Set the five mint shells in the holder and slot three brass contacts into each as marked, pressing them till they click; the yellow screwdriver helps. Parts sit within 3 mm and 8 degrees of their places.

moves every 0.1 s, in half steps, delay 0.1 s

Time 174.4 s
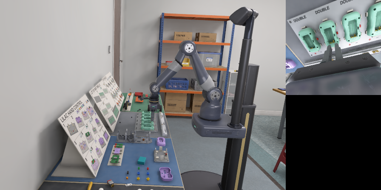C515 R523638618497600500500500600013e575511622

R565500477
R545502484498500498500
R530506491
R514506495500500498500
R506504498
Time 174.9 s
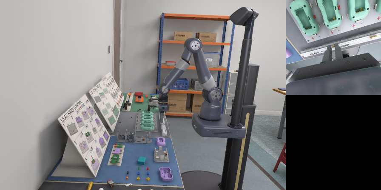C515 R536639614499600500500500600013e579508620

hold
R502502502
R502500502
hold
hold
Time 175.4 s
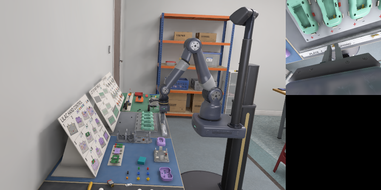C515 R536639614500600500500500600013e579509620

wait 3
R500506500
R500512500
R502512500
R502510500
hold
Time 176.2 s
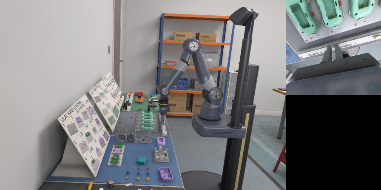C515 R536642613500600500500500600013e576510620

R500502502
hold
hold
hold
R500500500
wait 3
R500498502500500500497
hold
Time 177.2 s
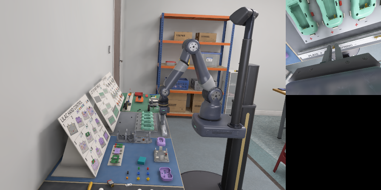C515 R536642613500600500500500600013e576510620

R500498500500500500497
hold
hold
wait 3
R502492502
R502486502
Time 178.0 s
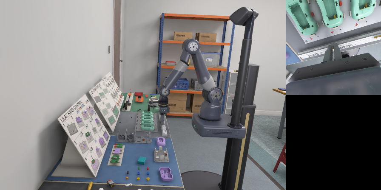C515 R536642613500600500500500600008e576510620

R500478502
R498474498
R484478491
R463484480500500502500
R443492471
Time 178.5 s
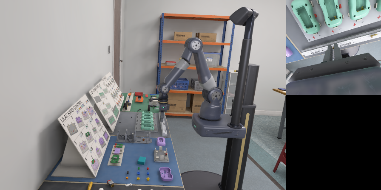C515 R533637612500600500500500600008e579508619

R432498465500500502500
R434500465498500504500
R449500472
R465504480500500502500
R477506489
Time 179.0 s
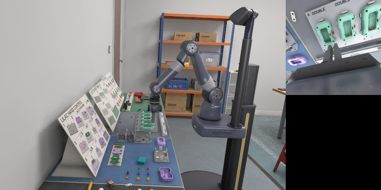C515 R517636603498600500500500600008e571514615

R490506496
R498504500
hold
hold
hold
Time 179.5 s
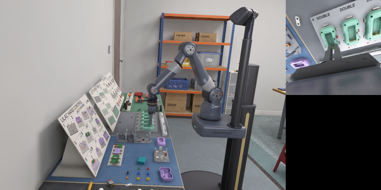C515 R516637602497600500500500600008e570515614

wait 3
R502504502500500494500
R502508502500500490500
R502510502500500492500
R502508500
R502506500
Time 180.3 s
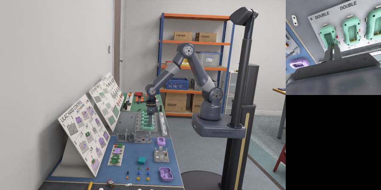C515 R516639602503600500500500600008e567517614

R502506502
R502506502
R502506500
hold
hold
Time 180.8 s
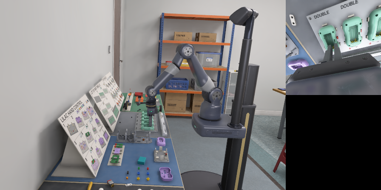C515 R516641602503600500500500600008e566518614

R500498502
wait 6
R502500502500500500505
hold
hold
hold
hold
hold
R505486512500500500511
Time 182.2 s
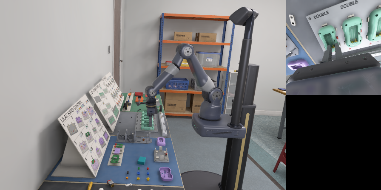C515 R516641602503600500500500600013e566518614

R509476528
R517480555
R526492581
R529498597
R529498599500500502500
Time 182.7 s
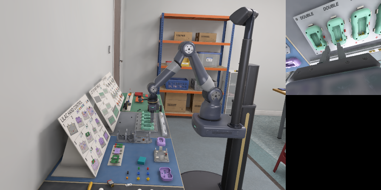C515 R520638619503600500500500600024e570513623

R529498599
R531498599
R531500601500500500500
R529500599
R529500601
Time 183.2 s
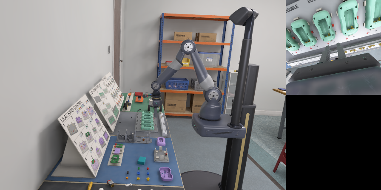C515 R528638648502600499500501600024e574511636

R529498599502500502500
R529498601
R531500599
R528500591500500500500
R524500583
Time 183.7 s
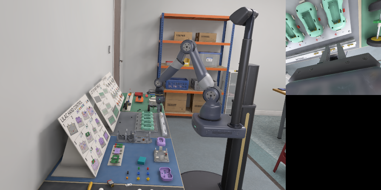C515 R535638674501600499500501600024e578512649

R517502561
R512504539
R505504518502500502500
R502504508
hold
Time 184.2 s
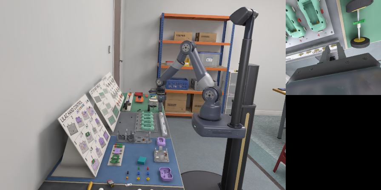C515 R537639682500600500500500600024e579513655

R500502500
hold
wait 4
R500498498
hold
hold
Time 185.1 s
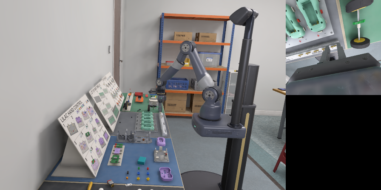C515 R537639682500600500500500600024e579513655

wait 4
R502506500
R502512500
R502514500
R502512500
hold
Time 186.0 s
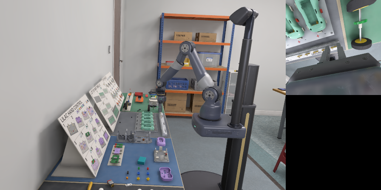C515 R537642682500600500500500600024e577514656

hold
R502498498500500500497
hold
R500500500500500500497
hold
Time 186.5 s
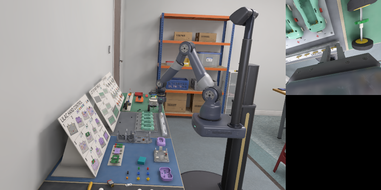C515 R537642682500600500500500600020e577515656

hold
hold
R500494500
R500486500
R502478500
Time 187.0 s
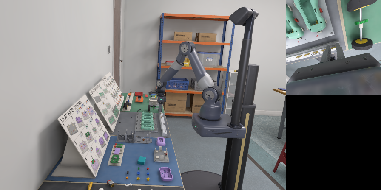C515 R537640682500600500500500600020e578514655

R496474498
R474478495500500498500
R445484491
R419492484500500496500
R401498481
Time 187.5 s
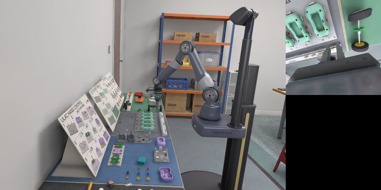C515 R526636680502600500500500600020e574515652

R399500481500500498500
R407502482500500498500
R431506487500500498500
R458508492
R482508497
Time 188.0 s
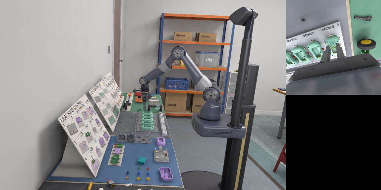C515 R505637675504600500500500600020e562524651

R494506498
hold
R502500500
hold
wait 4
R502502500500500506500
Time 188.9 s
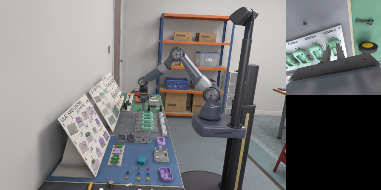C515 R504638675503600500500500600020e561525651

R502508500500500510500
R502506502500500508500
R500504500
R500504500
R502506500
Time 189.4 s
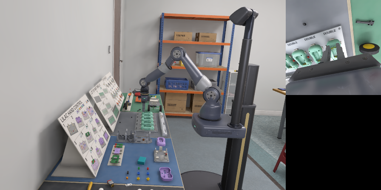C515 R504640675499600500500500600020e562524651

R502506500
R502506500
hold
hold
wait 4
R500498500500500500505
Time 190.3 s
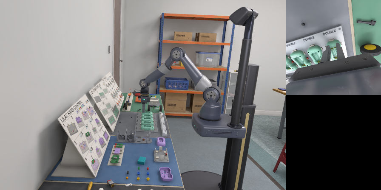C515 R504641675499600500500500600020e561525652

hold
hold
hold
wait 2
R512488499
R526478497
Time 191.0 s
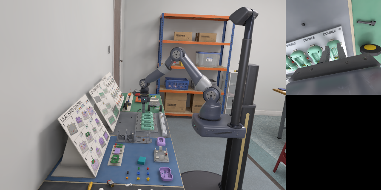C515 R505640675499600500500500600025e562524652

R552480495
R576490494
R590496494
R596498493498500498500
R588498494
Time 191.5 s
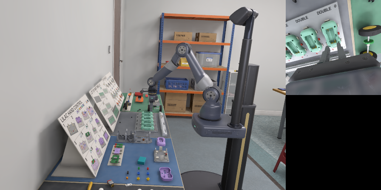C515 R525638674499600500500500600025e573515650

R574500494500500498500
R552502495
R532504496
R516504499
R508504500
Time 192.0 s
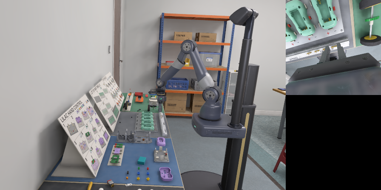C515 R537639673500600500500500600025e579511650

hold
R500502500
R500500500
hold
hold
hold
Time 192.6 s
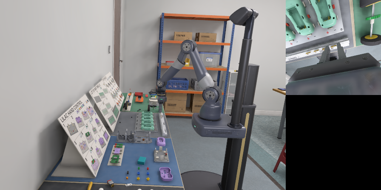C515 R537639673500600500500500600025e579512650

hold
hold
R500506500
R500512500
R502514500
R502510500
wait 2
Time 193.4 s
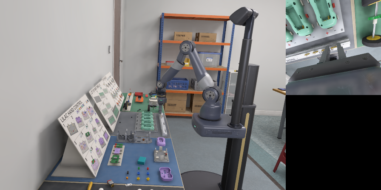C515 R537642673500600500500500600025e577513651

R500500500500500500497
hold
hold
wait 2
R502500500500500500497
hold
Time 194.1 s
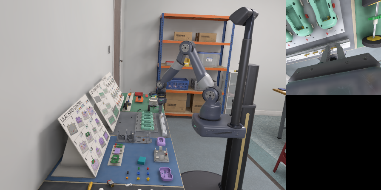C515 R537642673500600500500500600020e577513651

R502498500500500500497
hold
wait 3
R502492500
R502486500
R500478500
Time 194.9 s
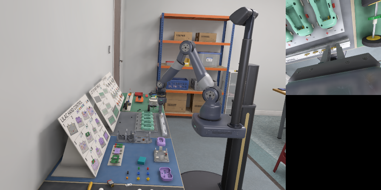C515 R537641673500600500500500600020e578512651

R496474498
R479478489
R459486478500500498500
R436494469
R422496462500500496500
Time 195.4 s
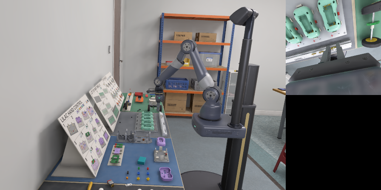C515 R529636669501600500500500600020e576512647

R416498458
R416500458500502498500
R426502464
R434502467500500498500
R455504478
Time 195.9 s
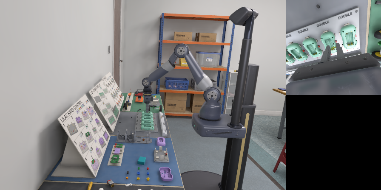C515 R508636658504600500501500600020e564520642

R475508487
R490508494
R498506498
hold
hold
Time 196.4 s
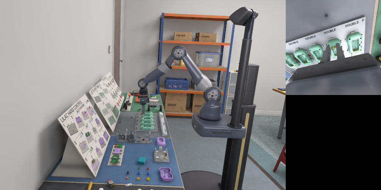C515 R504638656504600500501500600020e561522642

hold
hold
hold
R502498502
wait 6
R502504500500500496500
R502508502500500490500
R500508502
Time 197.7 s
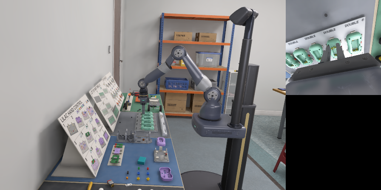C515 R505639656506600500501500600020e560523642

R500504500
R502502500
R502504500
R502506500
R502506500
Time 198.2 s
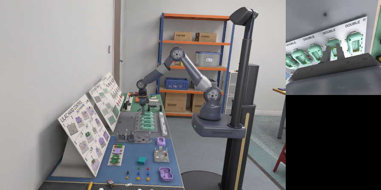C515 R504640657508600500501500600020e559525642

hold
hold
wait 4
R500500500500500500505
hold
R502498500
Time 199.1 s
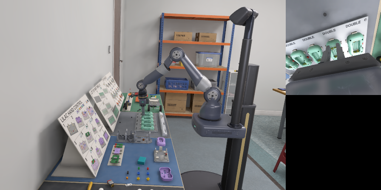C515 R504641657508600500501500600025e558525642

hold
hold
hold
R512488503
R526478507500500502500
R553482511500500504500
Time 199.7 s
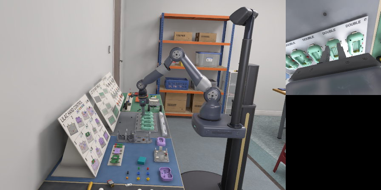C515 R507639657508600500501500600025e561522642

R577492516500500506500
R591496522500500506500
R593496522500500506500
R587498520500500506500
R575500516500500504500
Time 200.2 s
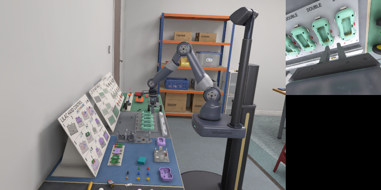C515 R529638663502600500501500600025e575512645

R553502511500500504500
R532504506
R516504503
R506504502
R502504502
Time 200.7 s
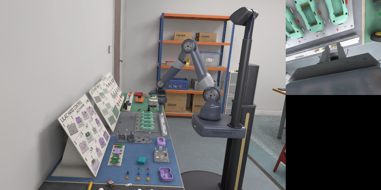C515 R537639665500600500501500600025e579510646

hold
hold
hold
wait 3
R500506500
R500512498
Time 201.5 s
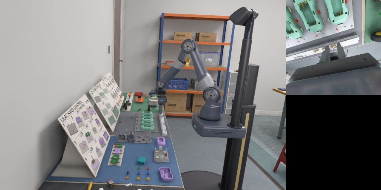C515 R537640665500600500501500600025e578511646

R500512498
R502510500
R502506500
hold
hold
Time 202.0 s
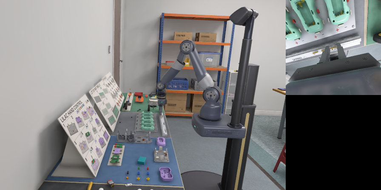C515 R537642665500600500501500600025e577512647

R502500500500500500497
hold
R500498500500500500497
R500498500
R500498500500500500497
hold
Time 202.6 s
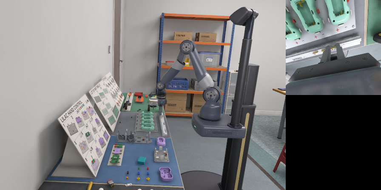C515 R537642665500600500501500600020e577512647

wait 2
R500494500
R500486500
R502478500
R498474498
R481478485
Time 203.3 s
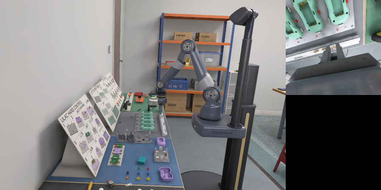C515 R537639665500600500501500600020e580510645

R460486468
R438494451500500498500
R425496440
R421498436500498498500
R421500438500498498500
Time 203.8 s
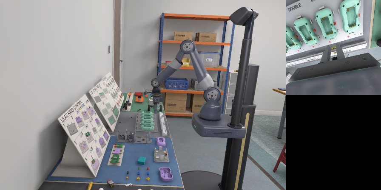C515 R522636653502600500501500600020e572513638

R425500442498500498500
R431500445498500498500
R450504460
R471508475500500500500
R487508489
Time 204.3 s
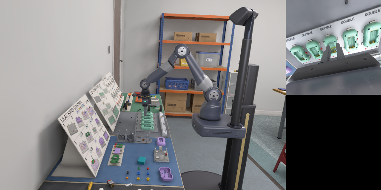C515 R505637639504600500500500600020e562520633

R496506496
hold
hold
hold
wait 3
R502504500501500512500
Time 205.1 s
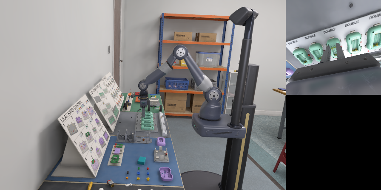C515 R504638638504600500500500600020e561520632

R502510500501500522500
R502508500
R500504500500500506500
R500504500
R502504502
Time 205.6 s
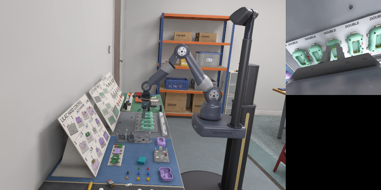C515 R504640638493600500500500600020e563519632

R502506502
R500506500
hold
hold
hold
